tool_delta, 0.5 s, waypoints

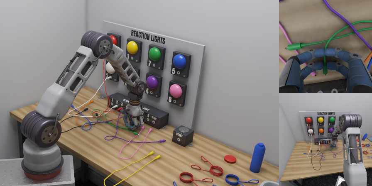R 28 889 1603, -1 100 2, -67 -2 74, 0, tips 18 -7 129, 18 5 130, -18 9 129, -18 -12 129. Base. Camera 893, 3 39 92, 100 -8 0

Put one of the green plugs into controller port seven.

R488511472477503486500t500519484i500470473m500471475r500530476 B500500500
